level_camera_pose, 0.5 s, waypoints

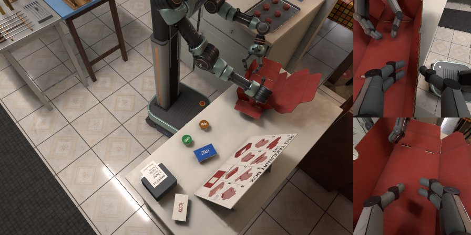R 474 1161 827, 25 75 61, 96 -13 -24, 29, tips 0 -24 146, 12 23 147, -12 21 146. L 443 1147 969, -21 75 -63, -90 11 43, 29, tips 0 24 145, 12 -22 147, -12 -22 146. Base. Camera 2024, 1 87 49, 100 -1 0
R618790457525575561596487476029t500500500i500500500m500500500 L611787492479575437410511543029t500500500i500500500m500500500 B500500500

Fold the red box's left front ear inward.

R618793457523576561597490476038m500518504 L622785508482576438409511540029
